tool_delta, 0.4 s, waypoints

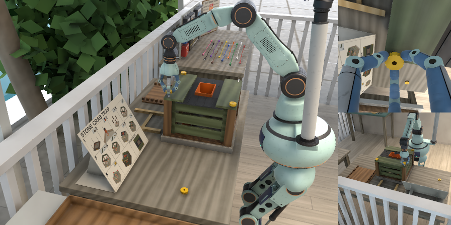R 17 660 1472, 0 100 0, 83 0 -55, 26, tips 0 -20 147, 18 10 146, -19 11 146. Base. Camera 951, 1 47 88, 100 -3 0

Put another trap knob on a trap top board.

R501499506500500491485t500514493i484489491m516490492 B500500500
